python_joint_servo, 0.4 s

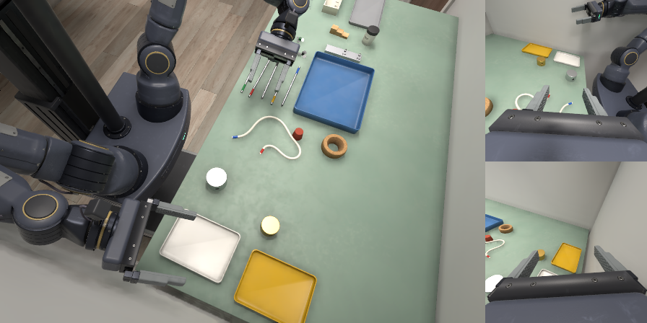R joints 1 -33 -16 132 40 19 90, 384 -311 255, 93 15 -34, 24 -94 24, 110. L joints 31 17 20 98 37 82 72, 413 158 192, -6 -90 -42, -99 1 12, 66. Torso joints 407. Camera 486 -357 764, -9 42 -90, 95 30 4
right.servo_j([0.026, -0.569, -0.285, 2.297, 0.701, 0.331, 1.575])
right.gripper.move(0.110)
left.servo_j([0.543, 0.303, 0.351, 1.716, 0.651, 1.436, 1.265])
left.gripper.move(0.066)
torso.move(0.407)

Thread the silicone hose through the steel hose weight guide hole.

right.servo_j([0.030, -0.569, -0.279, 2.297, 0.701, 0.331, 1.579])
left.servo_j([0.364, 0.399, 0.340, 1.820, 0.320, 1.152, 1.194])
left.gripper.move(0.040)
